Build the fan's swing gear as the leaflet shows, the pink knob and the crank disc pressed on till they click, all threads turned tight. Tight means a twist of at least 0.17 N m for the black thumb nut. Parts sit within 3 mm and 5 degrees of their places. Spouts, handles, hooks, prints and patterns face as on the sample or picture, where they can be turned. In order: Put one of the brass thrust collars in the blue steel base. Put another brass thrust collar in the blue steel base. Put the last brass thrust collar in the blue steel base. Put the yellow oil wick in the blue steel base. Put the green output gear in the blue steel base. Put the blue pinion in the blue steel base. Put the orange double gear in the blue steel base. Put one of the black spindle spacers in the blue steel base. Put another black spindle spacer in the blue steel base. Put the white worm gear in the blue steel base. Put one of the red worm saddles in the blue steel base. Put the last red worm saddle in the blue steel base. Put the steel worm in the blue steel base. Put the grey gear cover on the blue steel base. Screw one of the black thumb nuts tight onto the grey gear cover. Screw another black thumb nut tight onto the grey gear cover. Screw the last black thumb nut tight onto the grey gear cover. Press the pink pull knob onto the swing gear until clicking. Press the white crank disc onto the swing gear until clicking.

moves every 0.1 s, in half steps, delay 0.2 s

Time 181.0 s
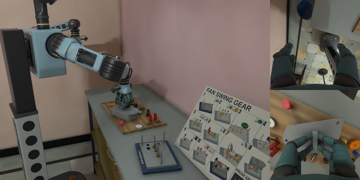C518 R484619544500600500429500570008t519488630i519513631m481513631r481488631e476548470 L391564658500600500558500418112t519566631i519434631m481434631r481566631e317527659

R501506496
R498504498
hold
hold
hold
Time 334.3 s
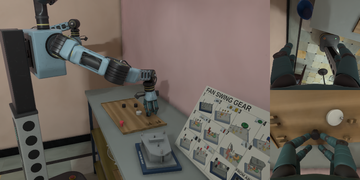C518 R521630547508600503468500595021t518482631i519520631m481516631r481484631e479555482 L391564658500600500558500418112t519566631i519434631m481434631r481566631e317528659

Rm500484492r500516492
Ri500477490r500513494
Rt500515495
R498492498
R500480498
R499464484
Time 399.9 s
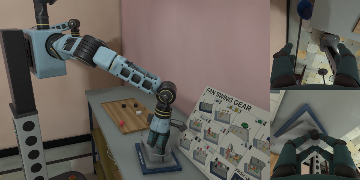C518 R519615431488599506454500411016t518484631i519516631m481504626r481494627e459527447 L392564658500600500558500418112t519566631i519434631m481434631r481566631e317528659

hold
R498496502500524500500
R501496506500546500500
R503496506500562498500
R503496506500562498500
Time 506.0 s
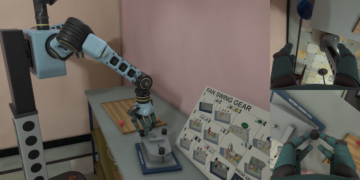C518 R509614465506600506429500571020t519481631i519518631m481515631r481486631e448513443 L392564658500600500558500418112t519566631i519434631m481434631r481566631e317528659

R500498478500644498500t500523489i500465480
R496496478500648500500
R490496479500650500500r500521487
R486496480500650500500
R483496483500650500500
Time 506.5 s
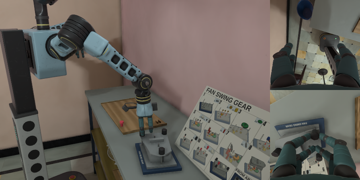C518 R510614462509600500500500600016t518484630i519516631m481506627r481496626e449511444 L392564658500600500558500418112t519566631i519434631m481434631r481566631e317528659

R480496487500650500500
R476496492500650500500
R475496496500650500500
R476496500500650500500
R474496504500650500500
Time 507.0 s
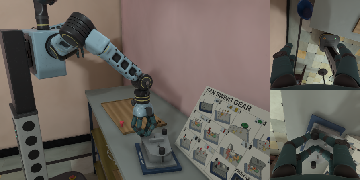C518 R508614458505600493586500551016t518484630i519516631m481506627r481496627e450509446 L392564658500600500558500418112t519566631i519434631m481434631r481566631e317528659

R477496510500650500500
R478496514500650500500
R483496517502650500500
R485496521502650500500
R490496522502652500500
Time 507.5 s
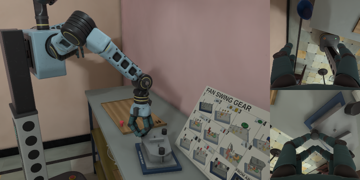C518 R503614458496600492588500453016t518484630i519516631m481506627r481496627e451508447 L392564658500600500558500418112t519566631i519434631m481434631r481566631e318528659

R494496523500650500500
R500496522500650500500
R504496522500644500500
R505496519500626500500
R507496515500602498500
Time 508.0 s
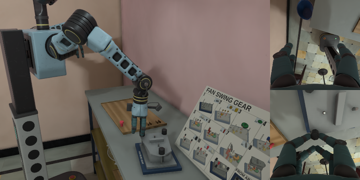C518 R501614462491600500494500400016t518484630i519516631m481506627r481496627e452507448 L391564658500600500558500418112t519566631i519434631m481434631r481566631e317528659

R506496509502566498500
R503496504
hold
hold
hold
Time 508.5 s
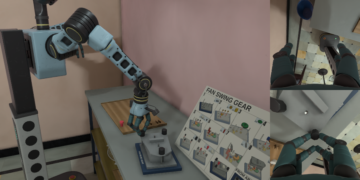C518 R502614465493600506435500424016t518484630i519516631m481506627r481496627e453505449 L392564658500600500558500418112t519566631i519434631m481434631r481566631e317528659

hold
Rt500511496i500481492m500489494r500511494
R500496500500496500500t500499500i500499500m500501500r500501500
R498496498500484500500t500498500i500502500m500502500r500498500
R495498497500468500500t500496500i500504500m500503500r500496500
R494500491500438498500t500494500i500505499m500508501r500489501
R492500487500408498500i500504499m500511502r500487503
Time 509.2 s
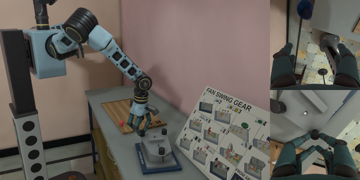C518 R502614465493600506435500424020t518482631i519519632m481509628r481495627e453506449 L391564658500600500558500418112t519566631i519434631m481434631r481566631e317528659

R493500481500382500500t500498500m500511502r500488503
R494498479498364500500i500501500m500508502r500491502
R498498478498356500500m500505502r500495502
R502498479500352500500r500497501
R507500481500350500500r500498501
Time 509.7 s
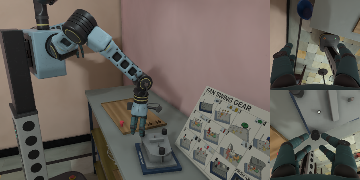C518 R501614463492600501491500400030t518477631i519523631m481520630r481481630e452507448 L391564658500600500558500418112t519566631i519434631m481434631r481566631e317528659

R511500482500350500500
R514500485500350500500
R516498489500350500500
R519498493500350500500
R520498497500350500500
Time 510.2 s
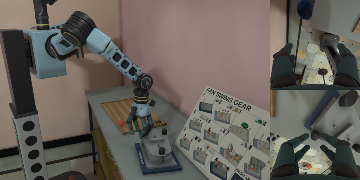C518 R503614459495600493581500441030t518477631i519524631m481523631r481478631e451508446 L392564658500600500558500418112t519566631i519434631m481434631r481566631e317528659

R520498500500352498500
R519498505500352498500
R516498511500350498500
R513498514500350500500
R511500518500350500500
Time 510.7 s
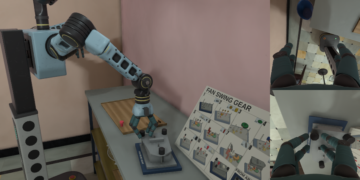C518 R507614458503600492596500529030t518477631i519524631m481523631r481477631e450510445 L392564658500600500558500418112t519566631i519434631m481434631r481566631e317528659

R507500519498350500500
R504500522500350498500
R498498521500350498500
R494498521500352500500
R489498520500356500500
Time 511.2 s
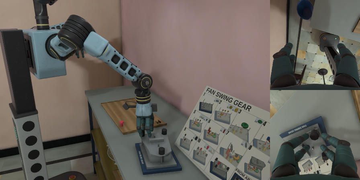C518 R510614462508600499514500599030t518477631i519524631m481523631r481477631e449511444 L392564658500600500558500418112t519566631i519434631m481434631r481566631e317528659

R489500516500374500500
R490498512500398500500
R491500506500434500500
R494498503
hold
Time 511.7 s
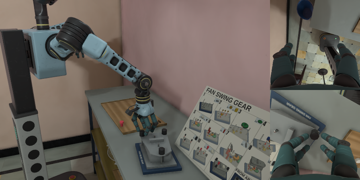C518 R509614466506600506429500571030t518477631i519524631m481523631r481477631e448513443 L392564658500600500558500418112t519566631i519434631m481434631r481566631e317528659

hold
hold
hold
Rt500509501i500490500m500495500r500505500
hold
Rt500505500i500495500m500495500r500505500
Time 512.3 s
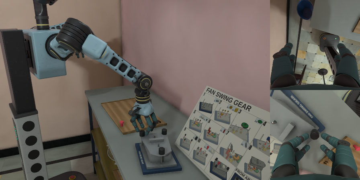C518 R508614466505600507419500559029t518478631i519523631m481523631r481478631e447513443 L392564658500600500558500418112t519566631i519434631m481434631r481566631e317528659

R498500498500502500500t500499499i500500499m500495500r500505500
R500500498500514500500m500495500r500505500
R501500496500532500500t500512496i500485495m500488495r500512495
R505498491500564498500t500521492i500473488m500478488r500523488
R506498487500592498500t500526488i500466481m500471482r500529482
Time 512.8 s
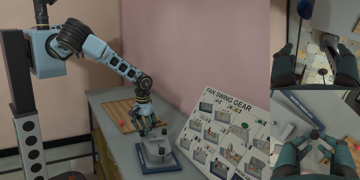C518 R509614466505600507422500562021t518481631i519518631m481515631r481485631e448513443 L392564658500600500558500418112t519566631i519434631m481434631r481566631e317528659

R505498483500618498500i500466481m500479487r500521487
R503498481500634500500t501523489
R499496480500644500500
R494496479500648500500
R490498479500650500500
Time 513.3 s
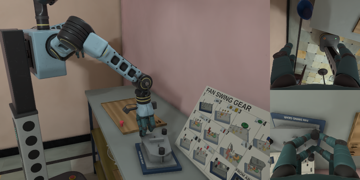C518 R510615463509600502480500598016t518484631i519516631m481505626r481495626e448512444 L392564658500600500558500418112t519566631i519434631m481434631r481566631e317528659

R487496482500650500500
R481496485500650500500
R480496487500650500500
R476496492500650500500
R475496496500650500500
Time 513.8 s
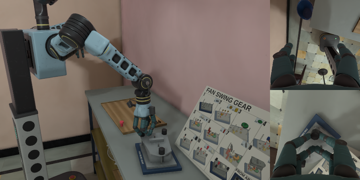C518 R509615458506600494573500568016t518484631i519516631m481505626r481495626e449510445 L392564658500600500558500418112t519566631i519434631m481434631r481566631e317528659

R476496502500650500500
R475498506500652500500
R477498510500652500500
R480496514500650500500
R483496517500650500500e508488509
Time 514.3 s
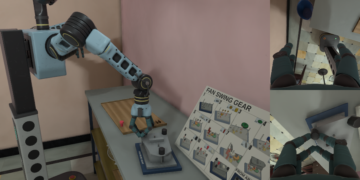C518 R504615457497600491596500472016t518484631i519516631m481505626r481495626e451509446 L392564658500600500558500418112t519566631i519434631m481434631r481566631e318528659

R487496520500650498500
R492498522502650498500
R496498523502650498500
R502496524502650500500
R506496521500646500500
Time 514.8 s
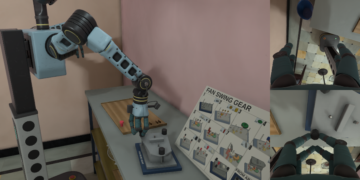C518 R501615461492600497525500403016t518485631i519516631m481505626r481495626e452507448 L391564658500600500558500418112t519566631i519434631m481434631r481566631e317528659

R507496519500626500500
R508496513500602498500
R505496507502566498500
hold
hold
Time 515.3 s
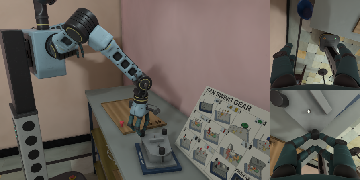C518 R502615465493600505441500419016t519485631i519516631m481505626r481495626e453506449 L391564658500600500558500418112t519566631i519434631m481434631r481566631e317528659

hold
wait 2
Rt500512496i500481493m500490495r500510495
R500496498500496500500t500501500i500501500m500499500r500499500
R499498496500484500500t500498500i500502500m500502500r500498500
R497498494500466500500t500496500i500504500m500504500r500496500
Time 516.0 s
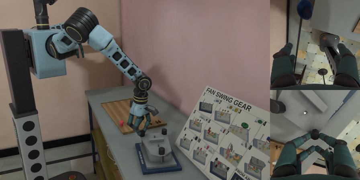C518 R502615465494600506433500425016t519484631i519517631m481506626r481495627e453505449 L392564658500600500558500418112t519566631i519434631m481434631r481566631e317528659

R494498491500436500500t500494499i500505499m500509501r500491501
R494498487500408498500t500494500i500505500m500511503r500489503
R493500483500382498500t500497500i500502500m500511503r500489503
R495500481500364500500m500508502r500492502
R498500478500354500500m500506502r500495502
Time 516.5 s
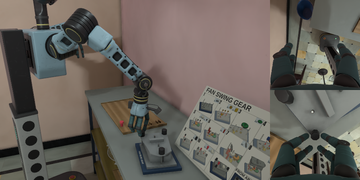C518 R501614464492600503465500406030t518477631i519523631m481515629r481484629e453506448 L392564658500600500558500418112t519566631i519434631m481434631r481566631e317528659

R502498477498350500500r500497501
R509498480500350500500r500498501
R511498482500350500500
R516498485500348500500r500499500
R516500489500348500500
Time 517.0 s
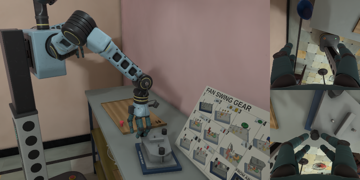C518 R502614459493600495560500420030t518477631i519523631m481522631r481478631e452508447 L392564658500600500558500418112t519566631i519434631m481434631r481566631e317528659

R519500495500348498500
R520500499500350498500
R521498502500350498500
R517498505498350500500
R516498509498348500500
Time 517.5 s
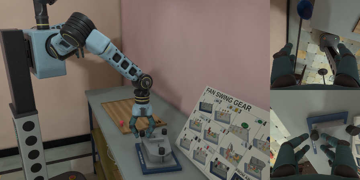C518 R506615458500600492600500501030t518477631i519523631m481522631r481477631e451509446 L392564658500600500558500418112t519566631i519434631m481434631r481566631e317528659

R515498514500348500500
R511498518500350500500
R507498519500354500500
R503498518500372498500
R500500514500398498500
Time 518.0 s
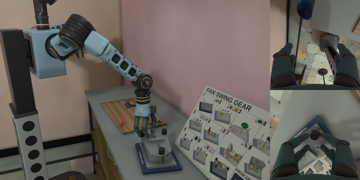C518 R510615460508600497541500591030t518477631i519523631m481522631r481477631e449511445 L392564658500600500558500418112t519566631i519434631m481434631r481566631e317528659

R498500511500434498500
hold
hold
hold
hold
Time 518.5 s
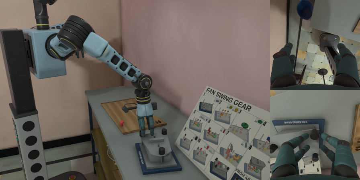C518 R510615463509600501486500599030t518477631i519523631m481522631r481477631e449512444 L392564658500600500558500418112t519566631i519434631m481434631r481566631e317528659

R498498498
hold
Rt500510500i500495500m500495500r500505500
hold
Rt500505500i500495500m500495500
Rt500499500i500495500m500495500r500505500
R498498500500508500500i500501500m500495500r500505500
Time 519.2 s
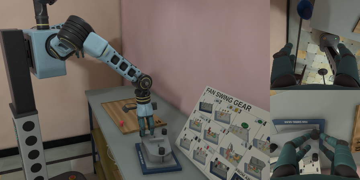C518 R510615463509600501485500599020t518483632i519519631m481519631r481481631e448512444 L392564658500600500558500418112t519566631i519434631m481434631r481566631e317528659

R497498496500522500500t500506498i500494498m500495498r500505498
R497498492500548500500t500516494i500482492m500483492r500517492
R496498487500580500500t500523490i500470485m500473485r500526485
R493498485500610502500t500524488i500467481m500474484r500526484
R489498482500634500500i500467481m500479487r500521487
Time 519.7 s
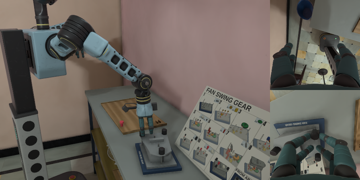C518 R510615462509600500500500600017t518484631i519517630m481507627r481493627e449511444 L392564658500600500558500418112t519566631i519434631m481434631r481566631e317528659

R485498482500646500500r500520488
R481496485500652500500i500467481
R478496490500654500500
R477496494500656500500
R475496498500656500500
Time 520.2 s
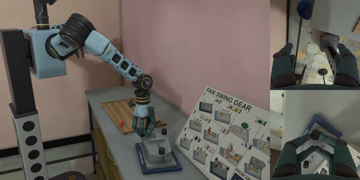C518 R509615458506600494573500568016t518485630i519517630m481505626r481494626e450510445 L392564658500600500558500418112t519566631i519434631m481434631r481566631e317528659

R476496502500656500500
R479496506500642500500
R483496507500620500500
R487496506500586500500
R493496505500552500500
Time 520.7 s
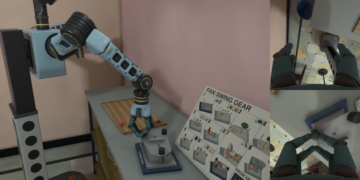C518 R504615458497600492596500470016t518485630i519517630m481505626r481494626e451509446 L392564658500600500558500418112t519566631i519434631m481434631r481566631e317528659

hold
hold
hold
hold
R496498503500526498500t501527486i499461476m500475483r500525483
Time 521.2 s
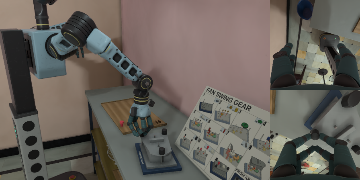C518 R502615458494600493577500437016t518485630i519517630m481505626r481494626e451508447 L392564658500600500558500418112t519566631i519434631m481434631r481566631e317528659

R495498507500552498500t501535477i499452459m500465468r500536468
R493498509500570498500t501536475i499451457m500464466r500537466
R494498509500570500500
R497498507500552500500t501536476
Ri499451456m500464465r500536466
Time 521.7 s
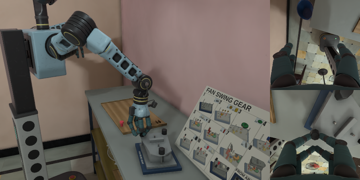C518 R501615459493600495559500419015t518485630i519516630m481504626r481495626e452508447 L391564658500600500558500418112t519566631i519434631m481434631r481566631e317528659

R500498502t501536475i499451455m500463464r500537465
hold
hold
hold
R500498502502518498500
R499498504502534498500
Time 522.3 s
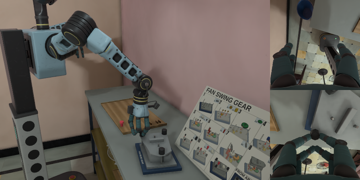C518 R501615460492600496544500410014t517485630i519516630m481504626r481495626e452508447 L391564658500600500558500418112t519566631i519434631m481434631r481566631e317528659

R499498506500546498500
R499498506500548500500
R501498506500536500500
R500498502
hold
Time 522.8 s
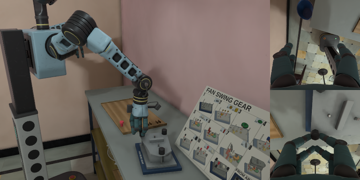C518 R501615461492600498526500403015t517485630i519516630m481504626r481495626e452508447 L391564658500600500558500418112t519566631i519434631m481434631r481566631e317528659

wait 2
Rt502529484i499458470m500470476r500530476
Rt501511496i499483493m500488493r500512493
Rt500499500i500501500m500501500r500499500
Rt500497500i500503500m500503500r500497500
Rt500496500i500505500m500504500r500496500
Rt501493500i500507500m500511502r500489502
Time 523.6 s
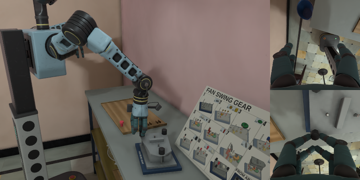C518 R501615461491600498517500402017t517484631i519517631m481506627r481494627e452508447 L391564658500600500558500418112t519566631i519434631m481434631r481566631e317528659

Rt501493500i500505500m500513503r500488503
Rt501497500i500502500m500512503r500489503
Rm500508502r500492502
hold
Rm500503501r500497501
